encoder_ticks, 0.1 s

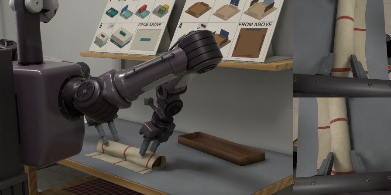R joints -34 121 25 130 -31 19 80, 404 -146 54, 12 52 -85, 98 -22 0, 39. L joints 114 42 -120 109 -43 31 62, 447 52 55, -12 -52 -85, -98 22 0, 39. Torso joints 610. Base. Camera -882 -1075 521, 80 58 -18, 58 -81 -4
1657,3423,2334,3532,1692,2263,2954,39,3350,2528,682,3288,1561,2398,2759,39,610,0,0,2048

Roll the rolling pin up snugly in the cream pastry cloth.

1672,3416,2332,3555,1673,2284,2981,36,3354,2537,685,3311,1538,2414,2777,38,610,0,0,2048
